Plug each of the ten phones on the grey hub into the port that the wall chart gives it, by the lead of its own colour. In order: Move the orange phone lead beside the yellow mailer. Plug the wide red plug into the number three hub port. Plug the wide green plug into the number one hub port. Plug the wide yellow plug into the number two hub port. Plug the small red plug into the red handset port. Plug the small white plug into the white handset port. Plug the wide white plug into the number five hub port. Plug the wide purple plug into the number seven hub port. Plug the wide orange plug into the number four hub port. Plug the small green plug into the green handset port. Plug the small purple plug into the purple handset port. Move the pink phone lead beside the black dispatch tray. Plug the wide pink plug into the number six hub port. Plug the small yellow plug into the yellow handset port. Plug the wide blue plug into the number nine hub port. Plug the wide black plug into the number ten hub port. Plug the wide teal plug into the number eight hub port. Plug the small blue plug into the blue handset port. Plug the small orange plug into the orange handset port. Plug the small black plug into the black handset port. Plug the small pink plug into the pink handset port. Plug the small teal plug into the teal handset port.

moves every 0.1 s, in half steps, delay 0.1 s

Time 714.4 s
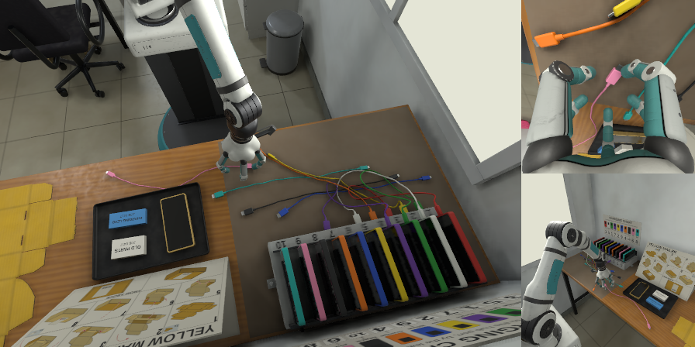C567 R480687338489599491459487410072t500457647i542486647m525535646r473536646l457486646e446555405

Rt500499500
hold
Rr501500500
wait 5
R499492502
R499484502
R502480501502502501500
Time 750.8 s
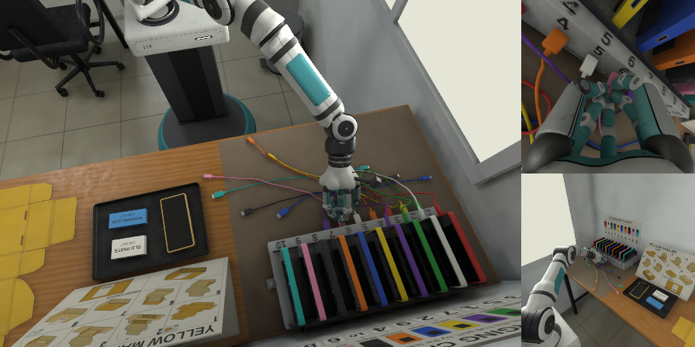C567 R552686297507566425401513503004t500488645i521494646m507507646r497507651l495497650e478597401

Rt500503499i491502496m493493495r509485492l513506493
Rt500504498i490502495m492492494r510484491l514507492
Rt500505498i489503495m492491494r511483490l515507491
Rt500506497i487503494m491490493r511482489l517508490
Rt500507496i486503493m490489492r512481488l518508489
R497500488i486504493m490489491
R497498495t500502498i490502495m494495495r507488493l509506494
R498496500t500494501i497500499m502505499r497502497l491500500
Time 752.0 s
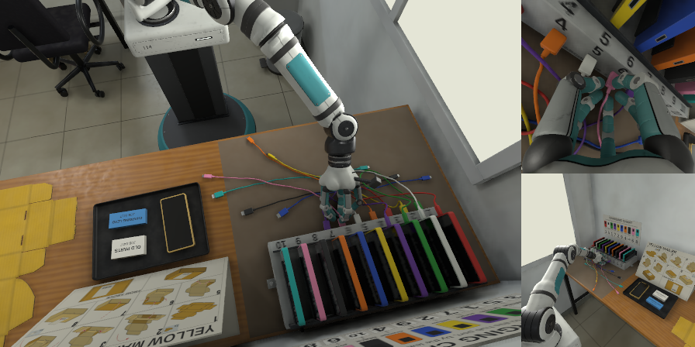C567 R552686297506566425401513503030t500475647i523492646m513519646r488516646l480493646e478596401

Rl495499500
Rt500502500l497500501
R497496503497498495500
R495494505495496487500t500501500r500500501
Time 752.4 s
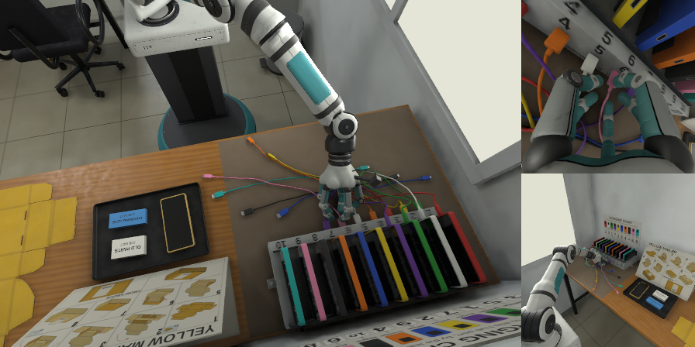C567 R552686298508565425401515502035t500475647i524492646m515521646r485521646l476492646e478595402

R496492507494496485500
R496492507497496486500
R498482507498496490500
R498468507l501500500
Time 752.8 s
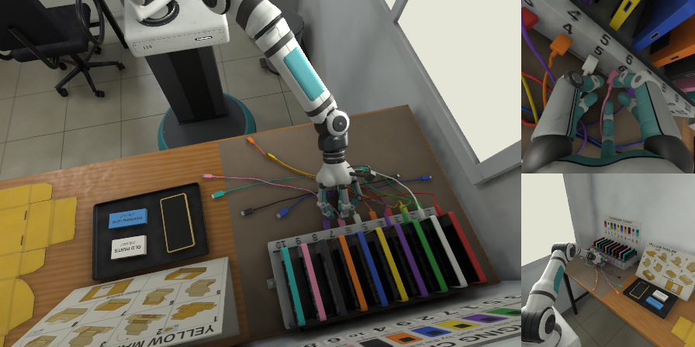C567 R552684300516562423403524499035t500475647i524492646m515521646r485521647l474492646e476589402

R501454506
R508454506l502500500
R522462507
R535478510
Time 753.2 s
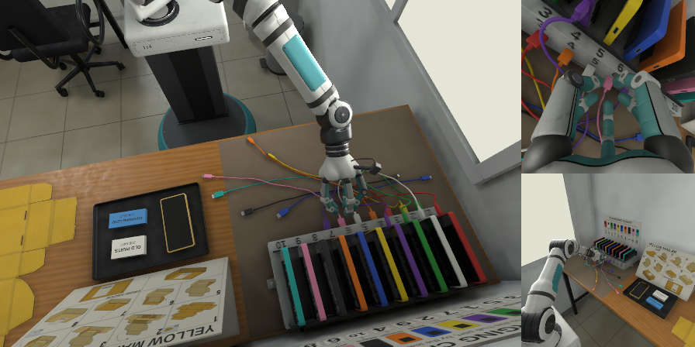C567 R555675301517562423403525499035t500475646i524492646m515521646r485521647l476492646e475585404

R544496510
R541506508
R526506504500500500500
hold
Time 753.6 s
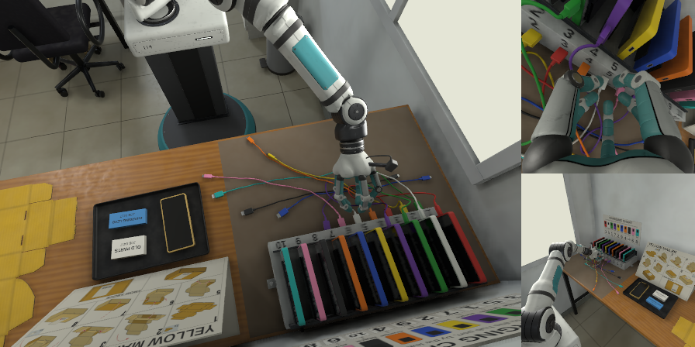C567 R563676302516562423403524499035t500475647i524492646m515521646r485521647l476492646e479592405

hold
R497494503
hold
hold
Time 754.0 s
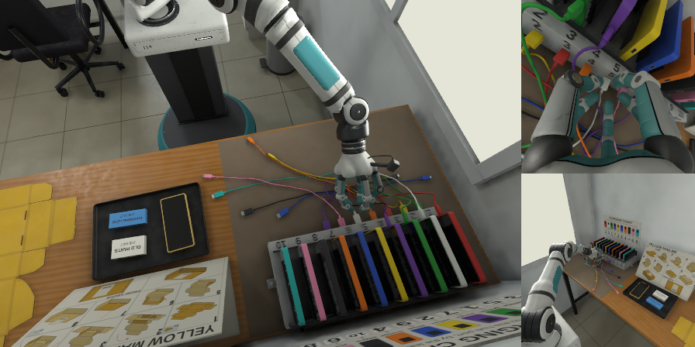C567 R563676302516562423403524499035t500475647i524492646m515521646r485521647l476492646e479592405

hold
R496508501
R496518499
R498524499
R498522499
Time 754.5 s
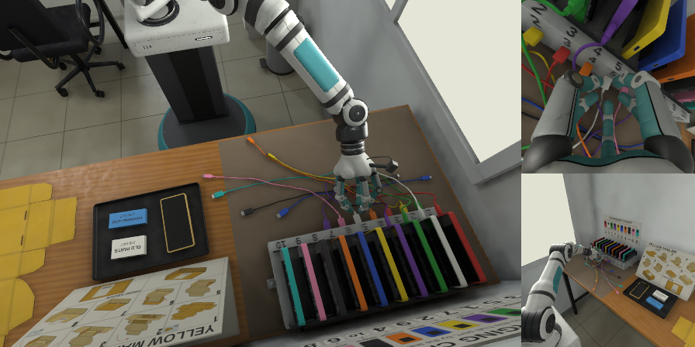C567 R563679302516562423403524499035t500475647i524492646m515521646r485521647l476492646e480595405

R496520501
R496516501
R498516500
R498516500
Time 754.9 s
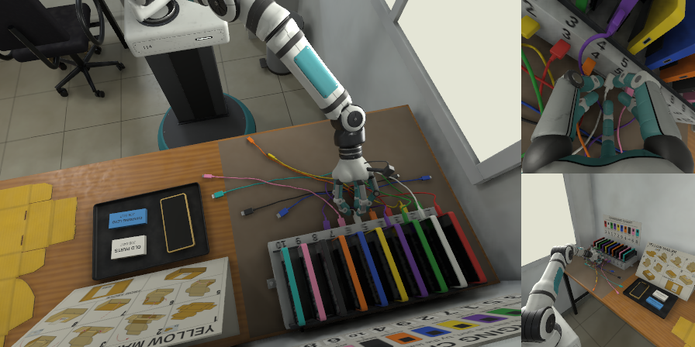C567 R563684301516562423403524499035t500475647i524492646m515521646r485521647l477492646e480598404

R496510501l499501500
R497502503
Rr499500500l498501501
Rl497501501
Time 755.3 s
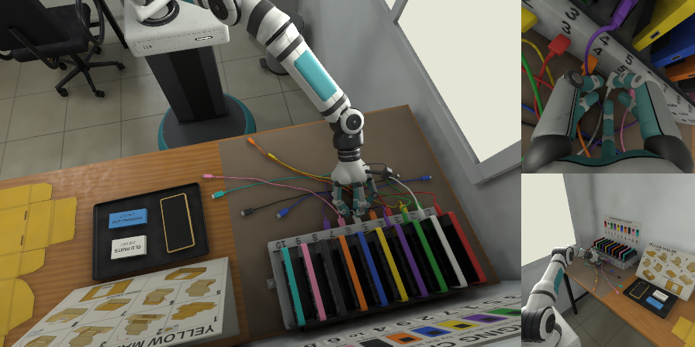C567 R563686301516562423403524499034t500475647i524492646m515521646r486520647l478492646e480599404

Rt500502500i499500500m500499500r501498500l499501501
Rt500505500i496501500m498496500r502496500l503502500
Rl504502500
Rt500505500i496502500m497496500r503495500l504502500
Rt500505500i496502500m497496500r503495499l504502500
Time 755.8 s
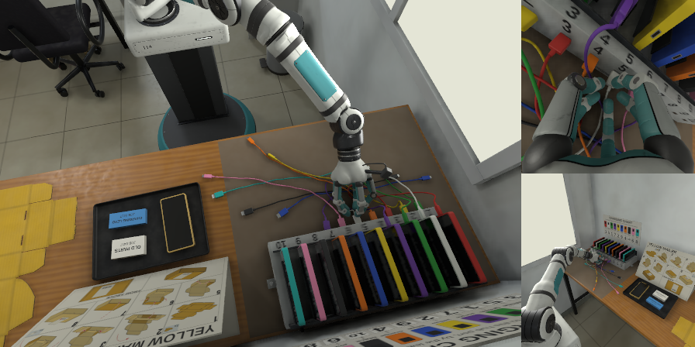C567 R563686301516562423403524499027t500479647i521493646m513518646r488518647l480493646e480599404

Rt500505500i496502500m497496500r503495499l504502500
Rt500505500i495501500m497496500r504494499l504502500
Rt500505500i495501500m497496500l504502500
Rt500505500i495501500m497496500r503495499l504502500
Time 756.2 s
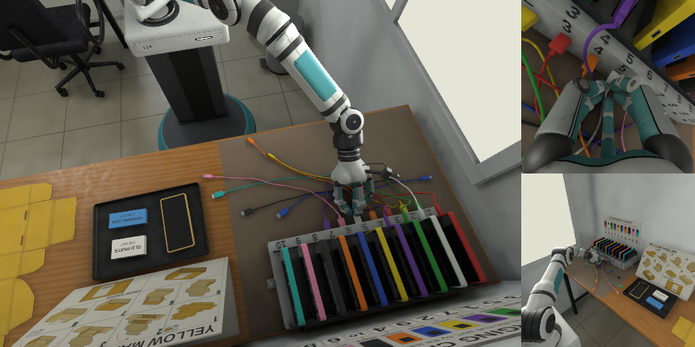C567 R563686301516562423403524499015t500486647i516495647m510513647r490513647l486495646e480599404

Rt500505500i495502500m497496500r504494499l504502500
Rt500500499i495502500m497496500l504502500
Ri495502500m497496500r505493499l505502500
Rt500499499i499500499m496495499r503496498l506502499
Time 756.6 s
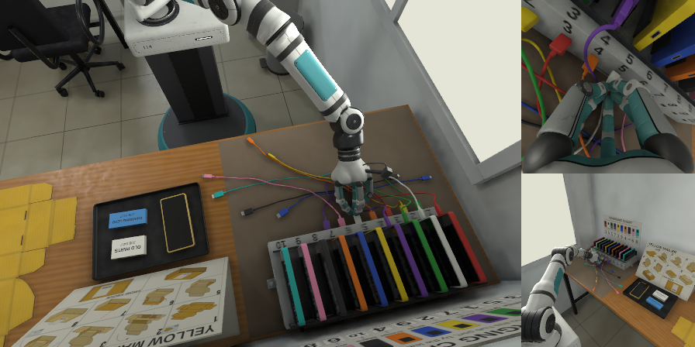C567 R563686301517562423403524499010t500487647i513496648m507509647r491512649l488496648e480599404

Rm496494502l507502500
Rm496494501l507502501
Rm495493499l502501498
Ri498501499m496494498r502496498l504501497
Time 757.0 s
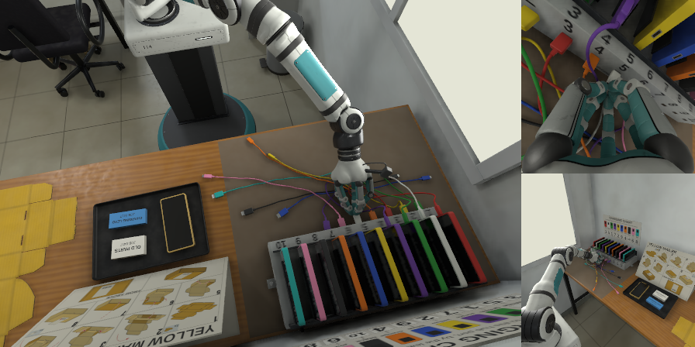C567 R563686302516562423403524499007t500487646i513495647m505506651r493511648l490498650e480599404

Rt500504498i493503496m494491494r505491495l511503493
Rt500508495i488505492m490487490r509487491l518505490
Rt500510495i485506491m489485488r511485490l521507488
Rt500504498i491504495m492490493r506491494l514504493
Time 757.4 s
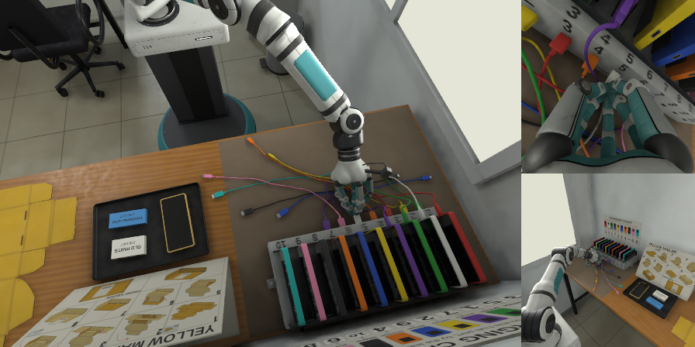C567 R563686302516562423403524499003t500489645i512495646m504505650r494509647l491497648e480599404

Rt500502499i492503496m493491494r505493495l512504494
hold
Rr505492495
hold
Rt500500502i501500500m498498499r500499500l503501499
Rt500502502
R499498496t500501501
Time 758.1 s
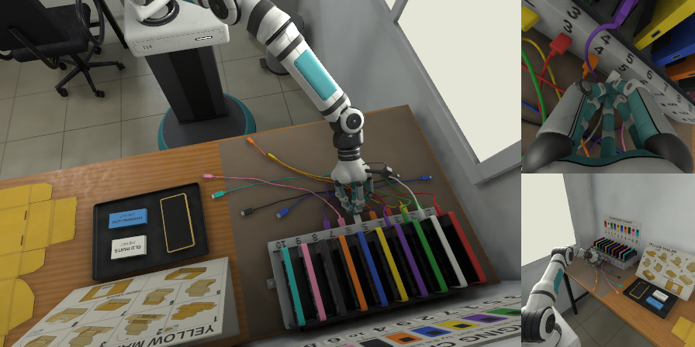C567 R563686302516562423403524499003t500490645i512496647m505505650r495509647l491498649e480599404

R498498492t500503498i492503497m493490495r505493496l513503496
Rt500505497i489503495m491487493r507490494l516504495
R498496490t500506496i488504494m490486492r508489493l518504493
R499494488i488504494m489485491r508488493l519504492
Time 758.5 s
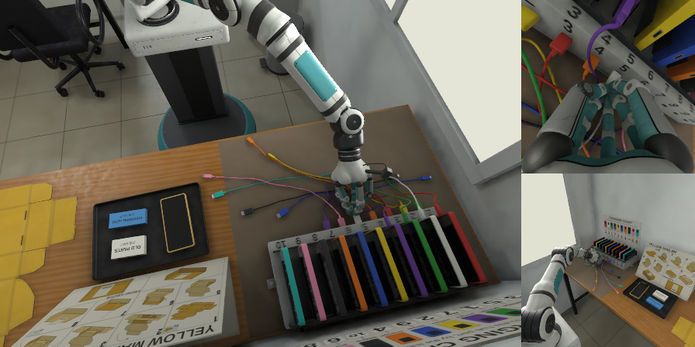C567 R563686302516562423403524499002t500491646i512496647m505505651r494509647l491498651e480600404

R499494488t500504497i491503495m491489493r506491494l516504492
R499494486t500503498
R500494484
R500494482
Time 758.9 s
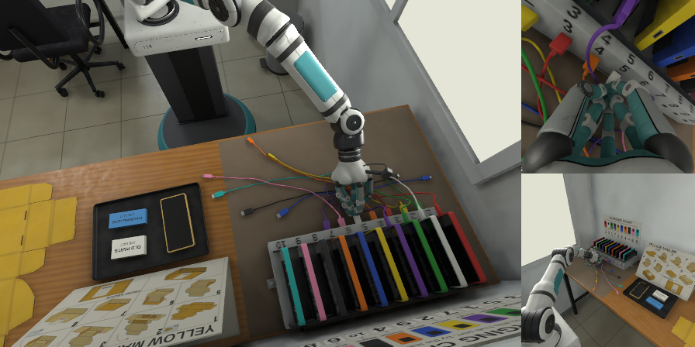C567 R563686301516562424403524499001t500491645i511496647m504505650r494509648l492499651e480600404

R500494482
Rt500501501i497501500m498497499r503494500l506500498
Rt500503501i496502500r505492501
Ri495502500
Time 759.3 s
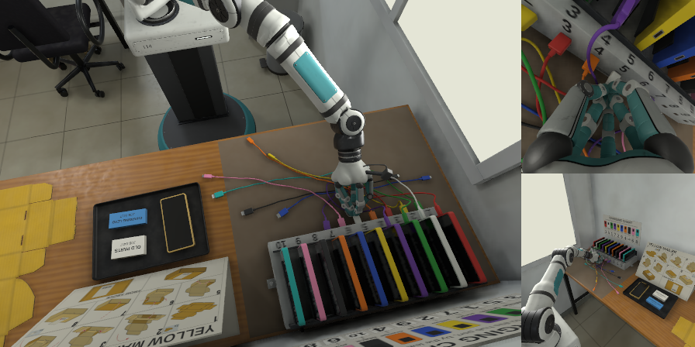C567 R563686301516563424403524499003t500491646i511496647m503505650r493510649l491499651e480601403

R500494482t500504500i492503501r508488496
Ri491502500
Rt500502499i490502498m497494497r507490495l510499496
Rt500506496i487502491m493488493r511484491l517501492
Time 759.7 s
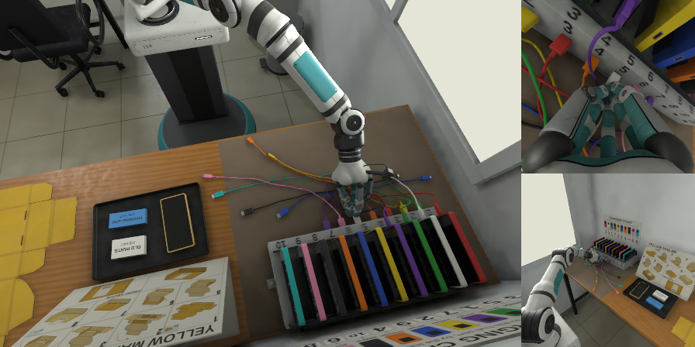C567 R564686301516563424403524499002t500493647i511498651m503506650r493511653l489501652e480601403

Ri486503491m492488493r512483491l518502492
R498496484
R499492488
R500488490
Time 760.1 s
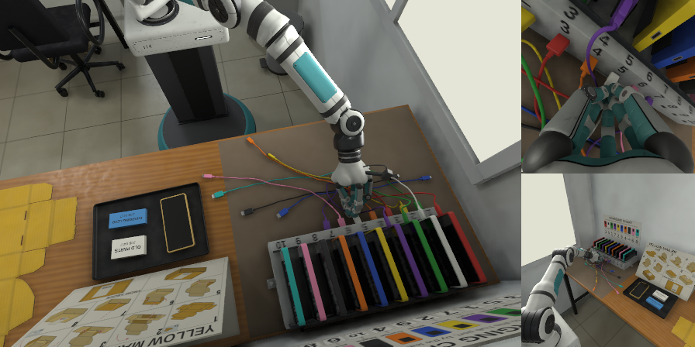C567 R563686300516563424403524499000t500495646i510500649m502504649r493510653l488500652e480601403

R501486489
hold
R501488487t500506497i486501492m493489494r512483491l519503491
Ri485502491m492488493r512482490l521503490
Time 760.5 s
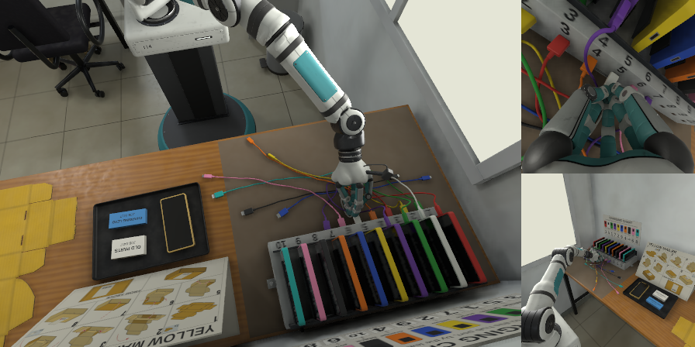C567 R563685301516563424403524499000t500495646i510500649m502504649r493510652l489500652e480600403

Rt500507496i484502490m491486492r513481489l522504489
Rt500508495i482503489m490485490r514480488l524504488
Rt500509495i481503488m489484489r515479487l525504487
Rt500509494i479504487m488483488r516478486l526505486
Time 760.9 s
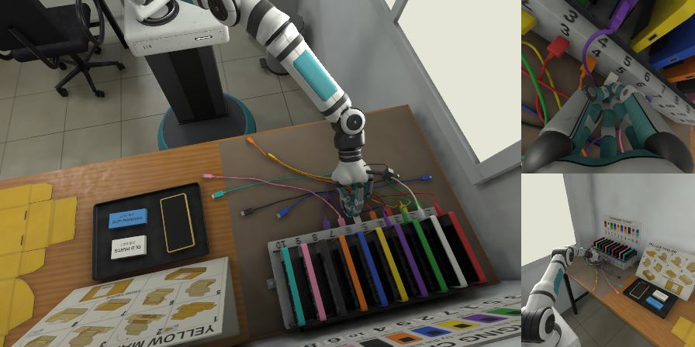C567 R563685301516563424403524499000t500496646i511499649m502505650r494510652l489500652e480600403

Rt500510494i478504486m488482487r516477485l527505485
Rm488482488l527505486
R500496492t500505496i483503489m491486491r512481489l521503489
R498496499t500492500i496498495m501500497r503495495l506498495
